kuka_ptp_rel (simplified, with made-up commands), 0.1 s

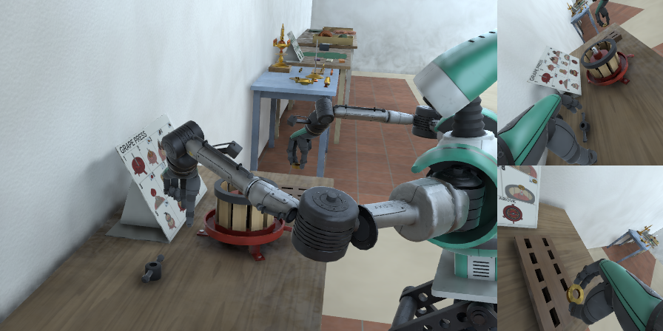R joints 89 68 -76 103 51 -84 73, 568 -378 144, 0 -1 -100, 78 -63 1, 32, tips 15 21 124, 24 68 126, 7 67 126, -10 42 56, -22 42 51. L joints 98 59 -76 79 110 -73 -38, 587 281 213, 0 0 -100, -54 84 0, 82, tips 15 1 124, 24 -96 125, 6 -95 125, -10 -40 66, -21 -39 60. Torso joints 215. Base. Camera 16 1242 697, 39 -87 -32, -91 -42 4

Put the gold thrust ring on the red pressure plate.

R: PTP_REL {A1 1.16, A2 -3.87, A3 -0.10, A4 -0.07, A5 -0.28, A6 -3.49, A7 2.68}
R: GRIP(16.6)
L: GRIP(82.1)
